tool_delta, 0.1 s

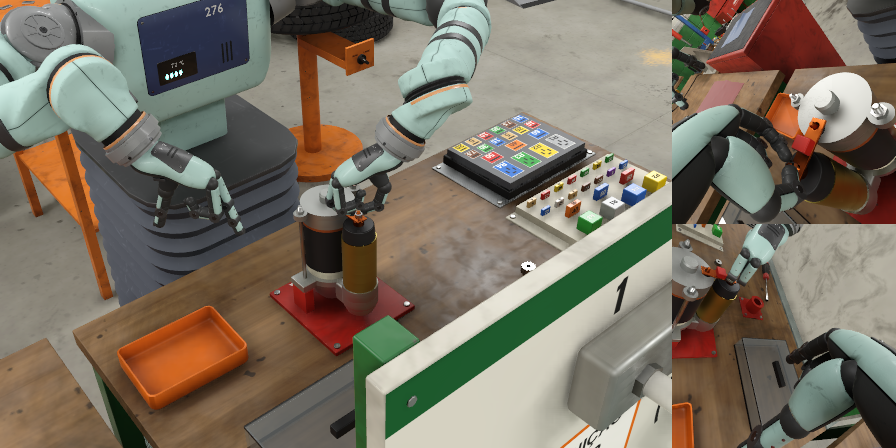R -178 536 723, 0 100 0, 98 0 -20, 60, tips 13 -11 103, 13 88 104, 5 37 63. L 8 607 825, 1 100 0, 98 -1 22, 0, tips 15 -29 90, 18 -47 92, 5 -37 58. Base. Camera 795, -2 60 80, 100 3 0

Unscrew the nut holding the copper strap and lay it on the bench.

R501500500500500500499t500500500i500501500m500500500 L501501500500501455499t500494497i500508496m500500497 B500500500
